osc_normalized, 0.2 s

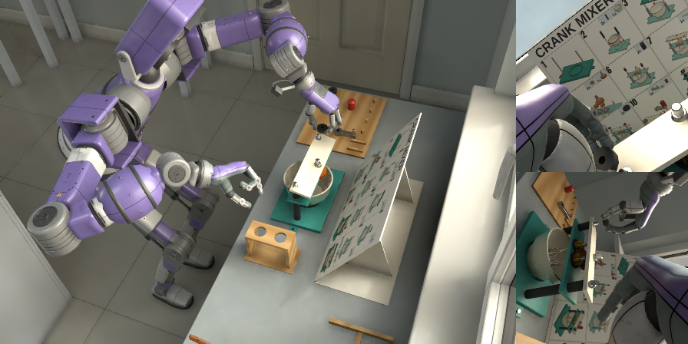R 499 -199 205, 64 -9 -76, 33 93 16, 17, tips 15 24 124, 15 69 125, 6 43 75, -10 41 66. L 581 97 192, -1 0 -100, -100 0 1, 21, tips 15 -27 124, 24 -62 125, 6 -64 125, -10 -43 56. Base. Camera 930 -969 1287, -31 59 -75, 92 38 -8

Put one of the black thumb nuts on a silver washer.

[0.065, 0.161, -0.033, -0.077, -0.105, 0.186, 0.64, 0.000, 0.000, 0.000, 0.000, 0.000, 0.000, 0.000, 0.000, 0.000, 0.000, 0.000, 0.000, 0.000, 0.000, 0.000, 0.000, 0.000, 0.000, 0.88, 0.000, 0.000, 0.000, 0.000, 0.000, 0.000, 0.000, 0.000, 0.000, 0.000, 0.000, 0.000, 0.000, 0.000, 0.000]
